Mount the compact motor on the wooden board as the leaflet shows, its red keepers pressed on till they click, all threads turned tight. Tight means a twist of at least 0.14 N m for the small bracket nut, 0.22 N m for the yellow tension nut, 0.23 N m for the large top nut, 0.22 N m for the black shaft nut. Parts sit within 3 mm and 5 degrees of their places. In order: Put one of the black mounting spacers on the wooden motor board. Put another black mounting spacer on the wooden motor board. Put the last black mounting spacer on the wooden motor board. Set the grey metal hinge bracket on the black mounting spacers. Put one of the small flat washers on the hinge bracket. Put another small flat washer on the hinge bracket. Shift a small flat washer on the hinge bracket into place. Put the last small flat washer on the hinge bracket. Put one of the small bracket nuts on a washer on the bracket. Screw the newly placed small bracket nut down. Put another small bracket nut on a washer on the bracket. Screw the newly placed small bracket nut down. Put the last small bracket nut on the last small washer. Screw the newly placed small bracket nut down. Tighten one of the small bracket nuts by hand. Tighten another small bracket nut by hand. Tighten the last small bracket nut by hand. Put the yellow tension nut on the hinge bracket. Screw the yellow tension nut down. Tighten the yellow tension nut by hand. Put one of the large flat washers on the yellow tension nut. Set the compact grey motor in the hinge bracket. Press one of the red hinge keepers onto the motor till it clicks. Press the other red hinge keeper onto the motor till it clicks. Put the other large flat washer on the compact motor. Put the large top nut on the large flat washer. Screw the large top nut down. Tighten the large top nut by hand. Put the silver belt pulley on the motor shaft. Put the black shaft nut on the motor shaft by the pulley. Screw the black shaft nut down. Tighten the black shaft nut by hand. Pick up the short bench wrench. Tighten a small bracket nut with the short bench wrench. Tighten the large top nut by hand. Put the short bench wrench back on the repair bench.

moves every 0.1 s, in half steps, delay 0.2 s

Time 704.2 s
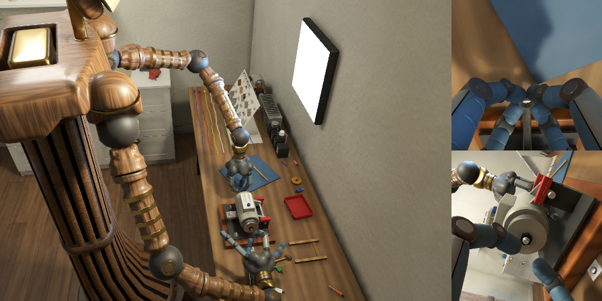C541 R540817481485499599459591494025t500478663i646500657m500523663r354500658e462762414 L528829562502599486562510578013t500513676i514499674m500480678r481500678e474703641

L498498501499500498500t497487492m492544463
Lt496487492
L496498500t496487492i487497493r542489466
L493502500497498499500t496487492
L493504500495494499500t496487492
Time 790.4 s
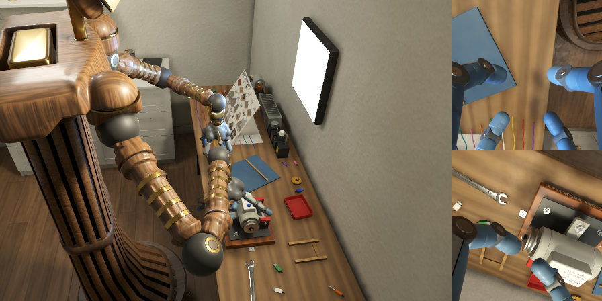C541 R519786485522597495526500597025t500478663i644500660m500522663r354499657e493710386 L497794586500600497444498417082t500551679i550500679m500450679r450500679e425736662

L393510509480500498500t500513500i514500500m500486500r486500500e401440567
L391510510480500498500e385450553
L394510510480500498500e366474530
L401510506480500498500e366484514
L410508506481500500500
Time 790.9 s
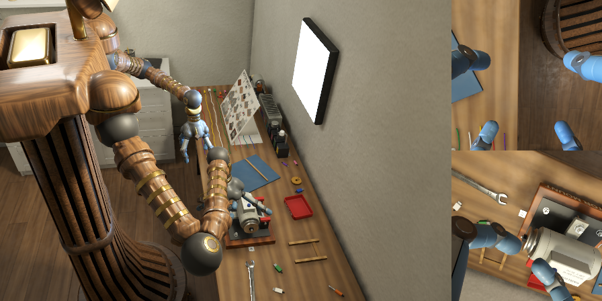C541 R518786485522597495526500597025t500478663i644500660m500522663r354499657e493710386 L469797587505598479443485419129t500574679i574500679m500426679r426500679e387728676

L432506504486500499500
L455504504490500499500
L478504502
hold
hold
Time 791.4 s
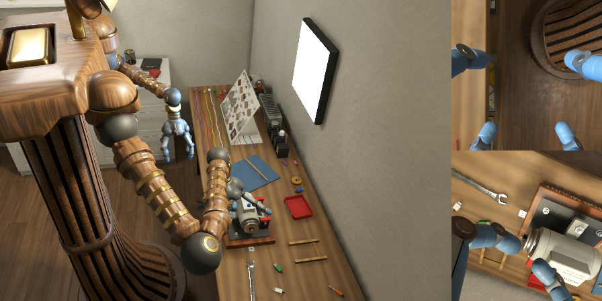C541 R518786485522597494526500597025t500478663i644500660m500522663r354499657e493710386 L450798588507594467443476421130t500575679i574500679m500426679r426500679e364725676

L497498499
L496500500
L491510508
L484522517
L476540526497500499500
